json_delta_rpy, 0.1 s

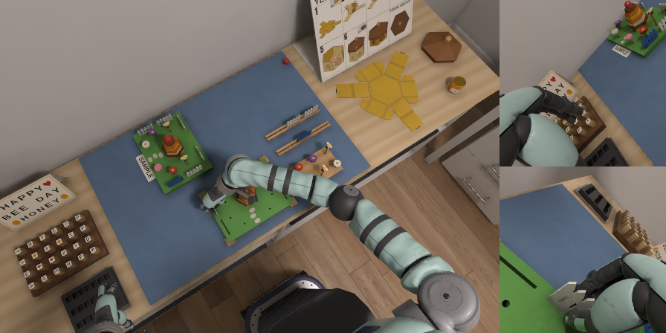R 557 57 38, -2 8 -100, 7 99 8, 1, tips 13 33 104, 20 46 105, 6 47 105. L 418 353 251, 0 0 -100, -100 0 0, 81, tips 13 10 103, 18 -89 104, 3 -89 105. Base. Camera 304 80 1098, 27 -17 -95, -52 -85 0

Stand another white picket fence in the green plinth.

{"right": {"grip": 0.06, "thumb": {"thumb_x": -0.1, "thumb_y": -1.3, "thumb_z": -0.1}}}
